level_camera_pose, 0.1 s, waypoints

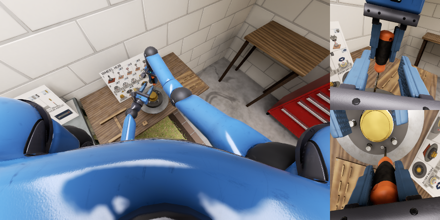R -83 658 527, -2 100 -1, -90 -2 43, 33. L -115 638 456, 42 0 91, 91 0 -42, 46. Base. Camera 917, 0 92 40, 100 0 0
R479664382498600499410498543033 L471659364542500591591500458046 B500500500

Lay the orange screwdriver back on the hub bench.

R479665382498600500410498544000
